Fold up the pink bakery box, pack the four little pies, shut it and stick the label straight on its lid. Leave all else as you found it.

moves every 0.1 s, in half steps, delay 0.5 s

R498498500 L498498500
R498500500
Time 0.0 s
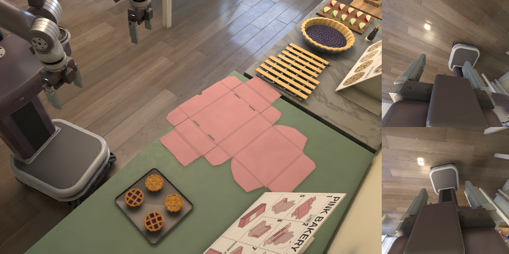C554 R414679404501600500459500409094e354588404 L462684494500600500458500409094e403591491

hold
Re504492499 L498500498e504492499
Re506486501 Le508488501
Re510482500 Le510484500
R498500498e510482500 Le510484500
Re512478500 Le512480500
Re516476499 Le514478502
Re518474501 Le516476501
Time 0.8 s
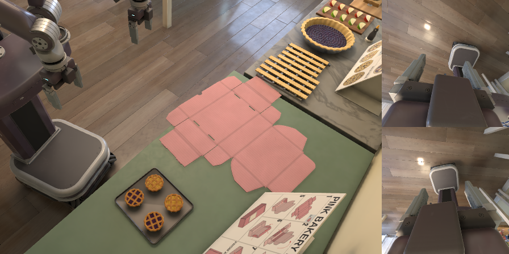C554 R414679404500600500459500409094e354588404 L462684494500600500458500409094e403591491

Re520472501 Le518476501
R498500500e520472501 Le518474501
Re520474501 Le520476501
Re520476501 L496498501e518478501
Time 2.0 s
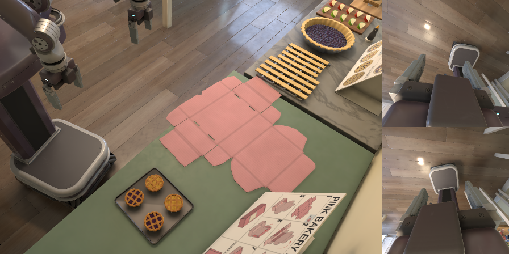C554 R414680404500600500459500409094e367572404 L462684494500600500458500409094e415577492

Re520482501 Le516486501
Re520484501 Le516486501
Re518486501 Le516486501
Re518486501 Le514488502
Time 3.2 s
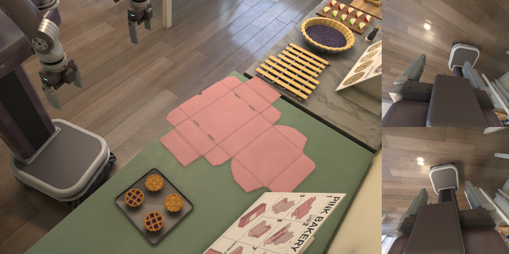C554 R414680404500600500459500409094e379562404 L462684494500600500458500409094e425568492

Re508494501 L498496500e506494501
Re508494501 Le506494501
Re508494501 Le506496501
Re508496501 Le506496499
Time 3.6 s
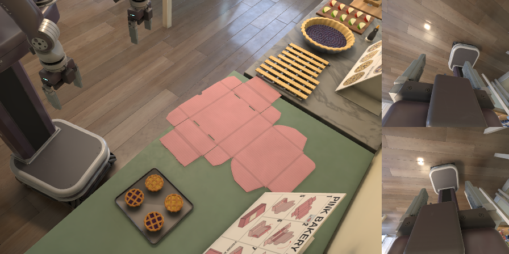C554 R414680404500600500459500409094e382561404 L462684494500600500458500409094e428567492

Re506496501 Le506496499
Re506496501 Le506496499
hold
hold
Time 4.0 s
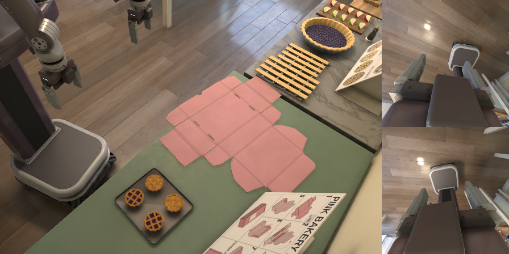C554 R414679404500600500459500409094e383560404 L462684494500600500458500409094e429566492

hold
B501501500
B504504498
B510510495
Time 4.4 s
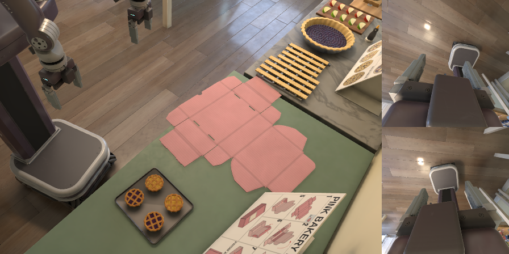C554 R414679404500600500459500409094e385559404 L463684494500600500458500409094e430565492

B516516492
B522523490
B528529487
B534534484
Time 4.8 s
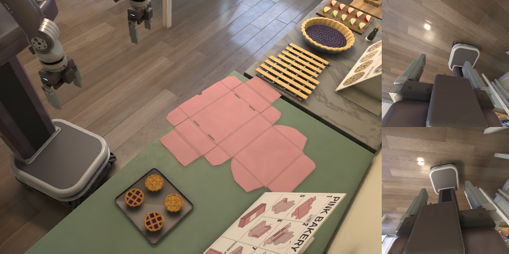C554 R414679404501600500459500409094e385559404 L463684494500600500458500409094e430565492

B538538482
B542542481
B545545479
B548547478
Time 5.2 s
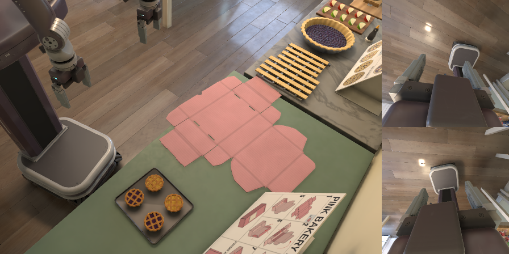C554 R424679406501600500456500410094e396559408 L476684495501600500456500410094e444565494

B550548477
B551550476
B551551476
B550550477
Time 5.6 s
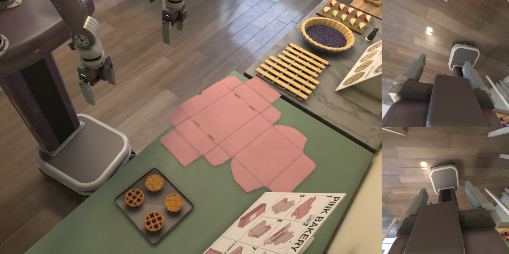C554 R445679410501600500451500413094e417559413 L502684496500600500450500413094e470565497

B548548478
B545545479
B542542480
B538538482
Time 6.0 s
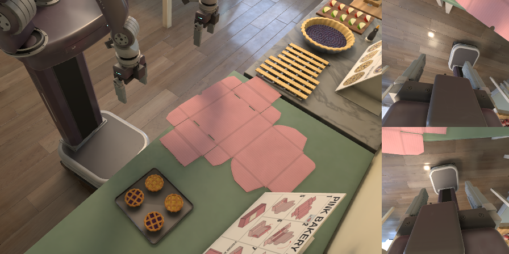C554 R471679413501600500445500417094e442559418 L533684494500600500445500417094e501565498

B534533484
B529529486
R496498500 B523523489
B517518492
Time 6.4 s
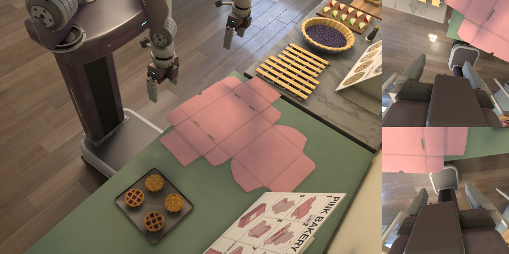C554 R494679415500600500440500420094e465559421 L561684492500600500439500420094e529565497

B511511495
hold
hold
hold
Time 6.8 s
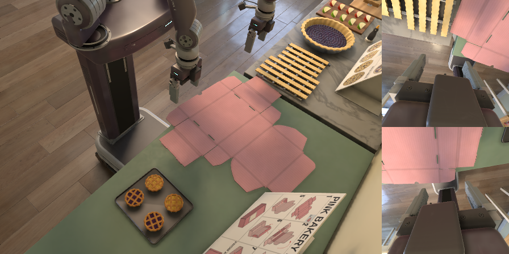C554 R509680415500600500436500423094e481559422 L580684489500600500436500423094e548565496

hold
hold
hold
hold
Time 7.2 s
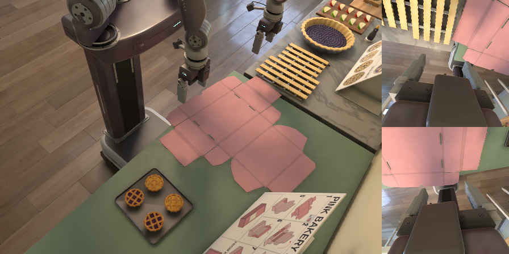C554 R512679415500600500436500424094e484559423 L583684488500600500435500424094e552565495

hold
hold
E493505
E471522
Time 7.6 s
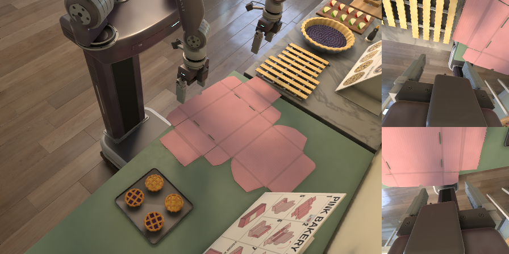C554 R512679415500600500436500424094e484559423 L583684488500600500435500424094e552565495

E442543
E421559
E420560
E441544
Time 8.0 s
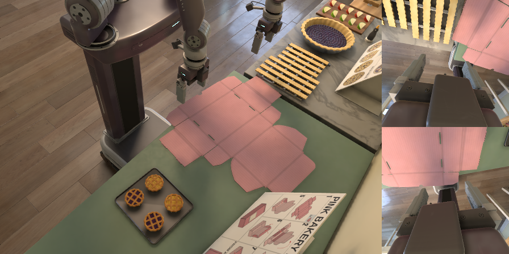C554 R512679415501600500436500424094e484559423 L583684488500600500435500424094e552565495

hold
hold
hold
hold
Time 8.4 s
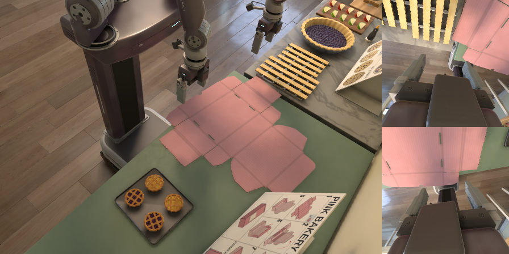C554 R512679415500600500436500424094e484559423 L583684488500600500435500424094e552565495

hold
hold
R502510480500502500500 L506506478500502500500
R508522459500504500460 L515516454500504500460
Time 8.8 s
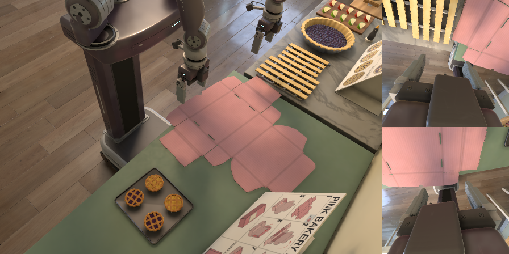C554 R512679415500600500436500424094e484559423 L583684488500600500435500424094e552565495

R516536428500506500460 L526530424500506500460
R523548407500510500460 L534538401500510500460
R525556395500510500460 L539542386499510499460
R523556394499510499460 L539542386499510499460
R524554397499510499477 L537542388499510499483
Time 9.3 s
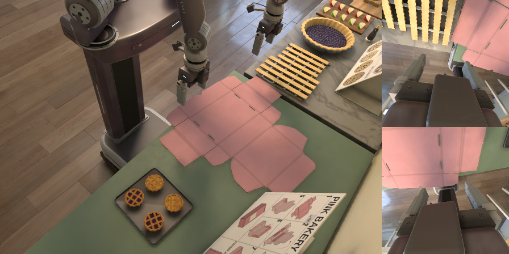C554 R513681412500600500435500424094e485560422 L584685485500600500435500424094e553566494

R524558400499510499500 L537546391499510499500
R526568412499508499500 L535558405499508499500
R525578431 L533572422499506499500
R522570458496502499500 L526568451
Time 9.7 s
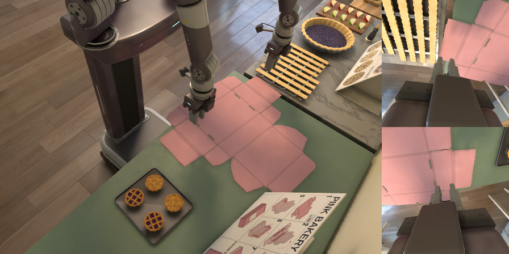C554 R518691392500600501430500429012e491570409 L592694464500600501430500428003e557576482

R516554479 L517556475
R507534493 L508536491
R500520500 L501522499
R499514501 L499514501
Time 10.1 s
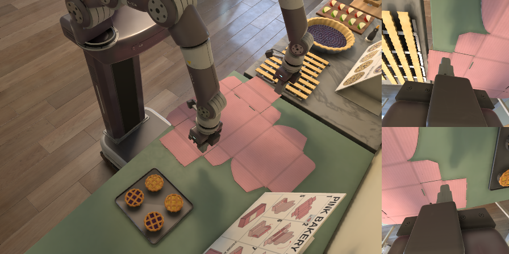C554 R524708371500600501425501433000e495591392 L601708440499600501425500433000e561600466

R499514501 L499512501
R499510501 L499508501
hold
hold
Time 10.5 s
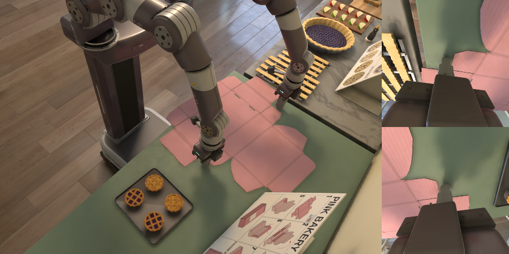C554 R527716368500600500425500434000e497600390 L603717437500600501425500434000e562611464

R505502507 L494504495
R510500512 L488500489500500500500
R512500514 L485498487
R510500512 L487498491
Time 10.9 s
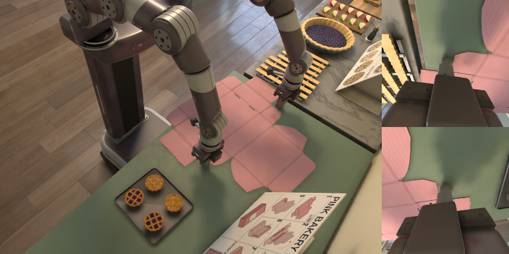C554 R527718368501600499425500434000e497602390 L603717437501600500425500434000e562612464

R506498508
R506496508 L493494496
R506486508 L491486498
R506476508 L490478496
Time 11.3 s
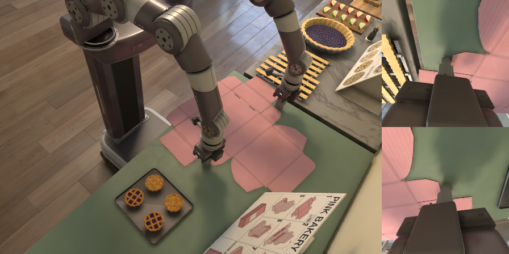C554 R528718369500600499425500434000e498601391 L602717435501600500425500434000e562611464

R508466510 L487468494
R510462512 L483462489
R516458518 L479458484
R518466516 L479468484
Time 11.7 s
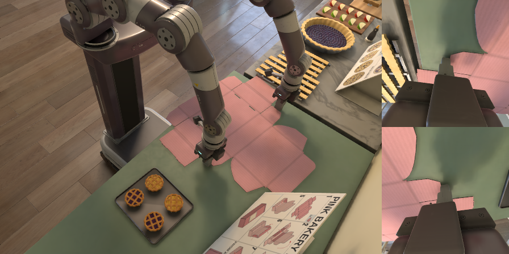C554 R529717369499600499425499434000e499601392 L602717435501600501425501434000e561610463

R499502499 L500504503
R478538480 L521540522
R479552481 L519554520
R490542493501500499500 L507542507
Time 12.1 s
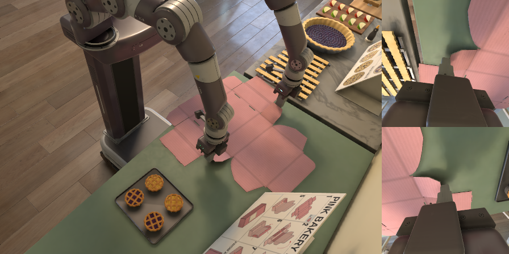C554 R530709371499600499425499434000e498594394 L600709433502600501425502434000e559603462

R499522504 L494520500
R505500510 L490500496
R506478511 L487478494
R508464510 L487464494
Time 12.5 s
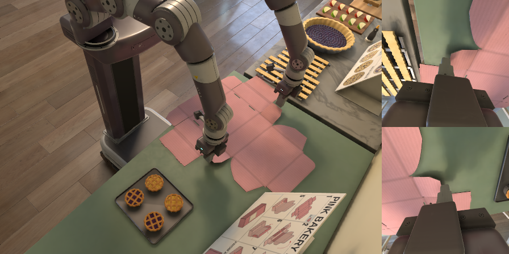C554 R528713369500600499425500434000e498596393 L602713435500600500425501434000e561605463

R515456513 L482456487
R519456518 L478456483
R525462526 L471462476
R531470531 L465470471
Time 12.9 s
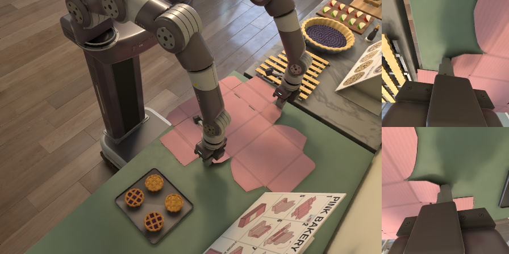C554 R529716370500600500425500434000e498600392 L601715435501600500425500434000e561609463

R540482539 L457480464
R546490542 L453490460
R547496543 L451498458
R546504542 L451504458
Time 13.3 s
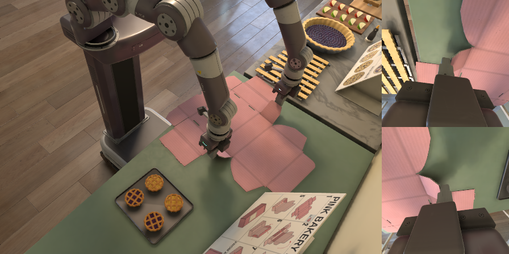C554 R532708373500600500425500434000e498594395 L598708432501600500425501434000e559602462

R540518539 L454518464
R536532535 L460532466
R527544527 L469542475
R518546519 L479544484
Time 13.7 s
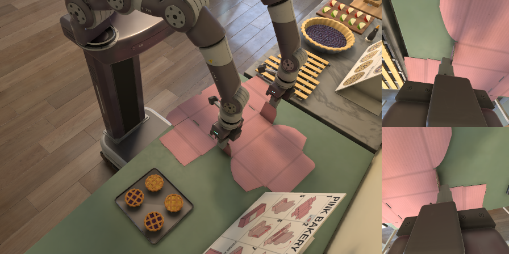C554 R543704382500600500425500434000e503593402 L588704423501600500425501434000e552597456

R509534511 L487536494
R500514503 L496516499
R490472491 L508474510
R475440477 L522440523
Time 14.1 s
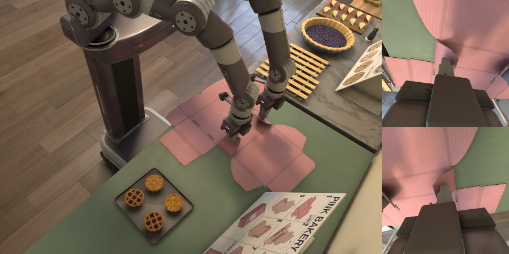C554 R551711389500600500425500434000e508602407 L580711415501600500425501434000e548602451

R447432454 L552430547
R425444440 L568442565
R446446456 L547446546
R475446480499500501540 L521446522500500500540
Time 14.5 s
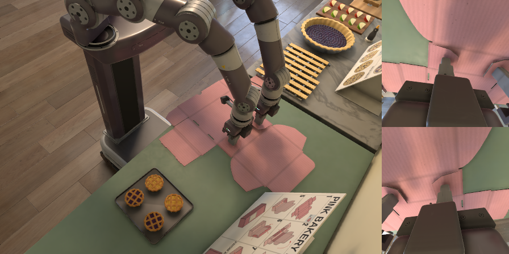C554 R551713390500600500425500434000e508604407 L579713415500600500425500434000e548605450

R473460476499500501540 L525460523501500499540
R459480462501500501540 L540480536501500499540
R466494472501500501530 L531494528501500501526
L512498511
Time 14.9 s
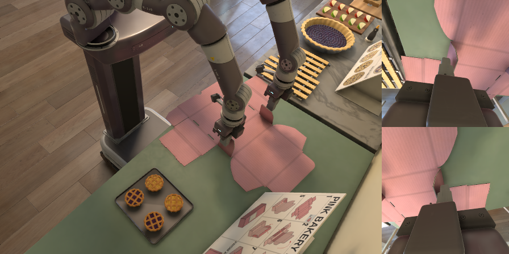C554 R540701380501600500425501434000e501590401 L590701425500600499425500434000e553595458

hold
R499498501
hold
hold
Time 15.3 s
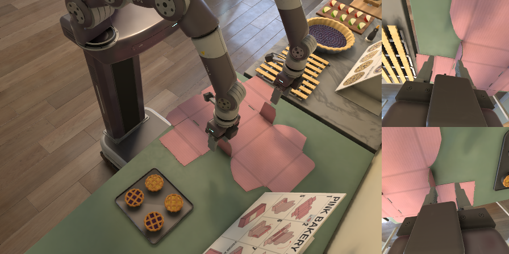C554 R534696374501600500425501434060e497585399 L596695430501600500425500434066e555591462

hold
hold
hold
R496496502 L496496502
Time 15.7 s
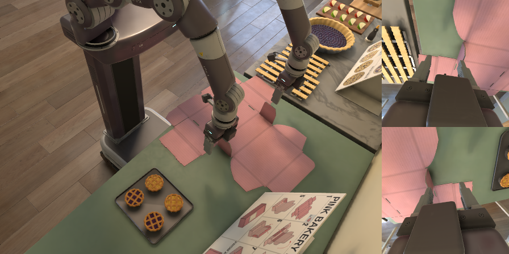C554 R534696374500600500425500434067e496585398 L597695430500600500425500434066e556592462

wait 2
L499498501
hold
R502498504 L496498499
R515498516 L480498487
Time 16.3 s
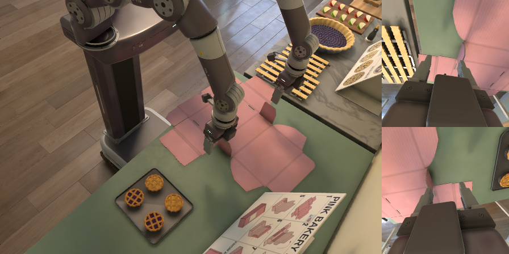C554 R534695374500600500425500434067e496585398 L597695430500600500425500434066e556592462

R530498530500500500468 L462500473500500500466
R537500539 L455500467
R536504538 L457504467
R521530525 L474528479
R509552508499500499494 L487552494500500500494
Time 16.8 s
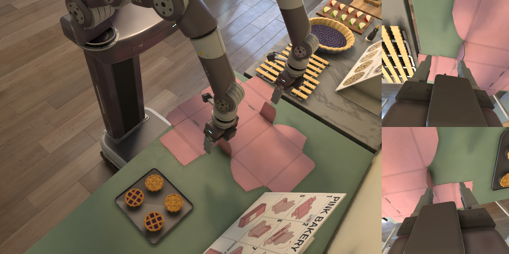C554 R535695375500600500425500434067e497585399 L595695429500600500425500434066e555591462

R502544504 L496544499
R503520506501500499487 L497520497499500499488
R503502506 L496502499
R500498503499498499491 L490496499500498500492
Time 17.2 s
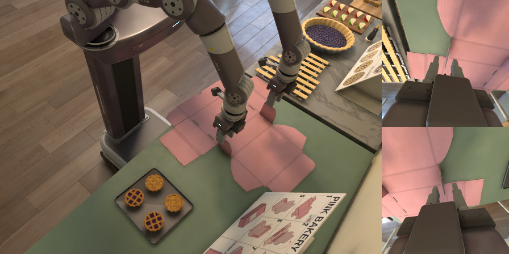C554 R542698382500600500425500434035e501588403 L587698423500600500425500434032e551592457

R494496489499492499500 L479496497500492500500
R486496474500486500497 L464496495500486500497
R483496465500482500500 L456496492500482500500
R481498467500482500520 L457496494500482500520
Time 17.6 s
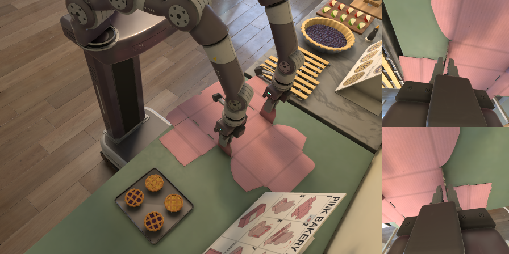C554 R543704383500600500425500434016e503593403 L587704422500600500425500434014e551597456

R488498481500490500500 L474496496
L490498499500496500500
R500498500
R493498505 L493500507
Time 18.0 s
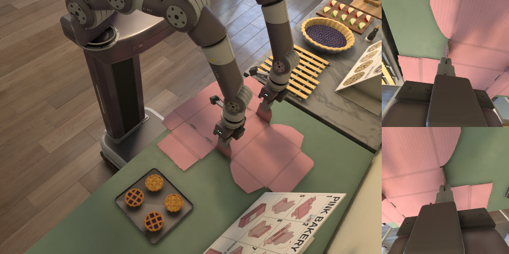C554 R541704378501600500432500427002e502593400 L580704421500600500431500427002e548594454

R459500530500500500500 L462498536
R426500554 L434498564
R421500545501500501500 L444498571501500501500
R430502517503500506478 L470502565504500504478
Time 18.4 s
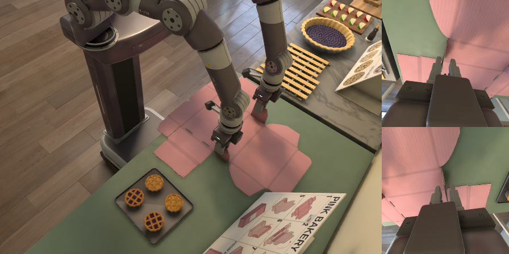C554 R540704376501600500435500424022e501593399 L577704420500600500435500424022e547593453

R418510501508500510500 L485510581508500510500
R395514496510500512500 L485514605510500512500
R381514503510500512500 L479512616510500512500
R377514510510500512500 L469514618510500512500
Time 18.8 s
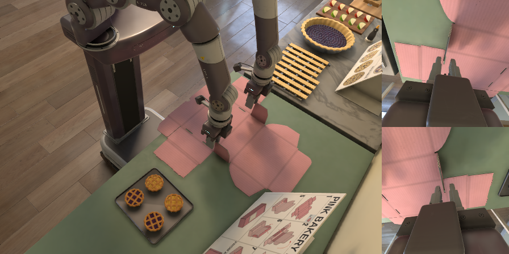C554 R530704383501600500435500424022e499588401 L569704429500600500435500424022e545588455

R387522527510500512500 L454522607510500512500
R401532543509500514500 L442532590512500511500
R427530544508500512500 L446530565510500509500
R452524535506500508500e499514499 L457524542507500507500e514520497
